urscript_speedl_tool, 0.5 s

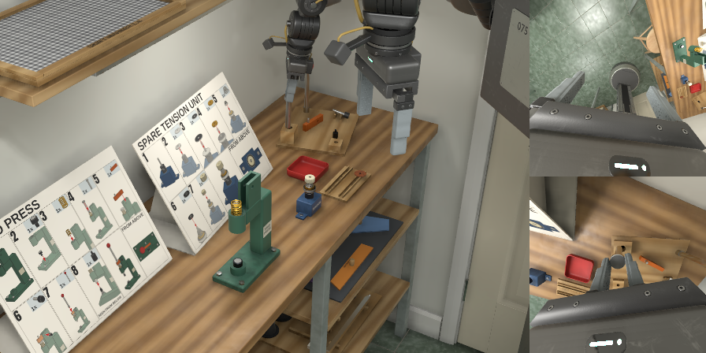R 70 1029 2019, -16 99 1, -1 -1 100, 26. L 168 572 1024, 0 100 0, -29 0 96, 110. Camera 1189, 0 54 84, 100 0 0

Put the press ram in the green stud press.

speedl(in_tool([0.053, -0.193, -0.018, -0.02, 0.31, -0.06]), a=5) # right
rq_move(255) # right
speedl(in_tool([0.000, 0.000, 0.000, 0.00, 0.00, 0.00]), a=5) # left
rq_move(0) # left
